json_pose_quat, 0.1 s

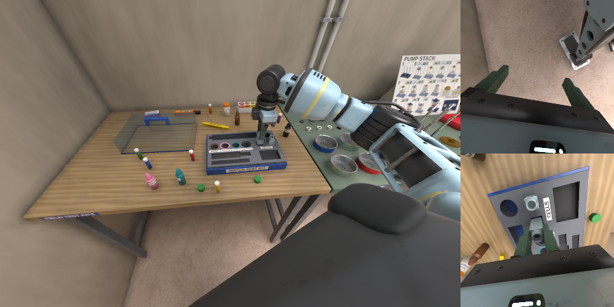R 563 -375 889, 1 0 -100, -92 39 0, 23. L 1 290 350, 33 -2 -94, -63 -75 -21, 110. Base. Camera 199 -39 1270, 62 -33 -71, -48 -88 0
{"right": {"position": [0.563, -0.375, 0.889], "rotation": [0.004, -0.554, 0.832, 0.000], "gripper": 0.023}, "left": {"position": [0.001, 0.290, 0.350], "rotation": [0.050, -0.921, 0.350, -0.162], "gripper": 0.110}, "base": [0.000, 0.000, 0.000]}

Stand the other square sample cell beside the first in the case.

{"right": {"position": [0.563, -0.376, 0.872], "gripper": 0.020}}
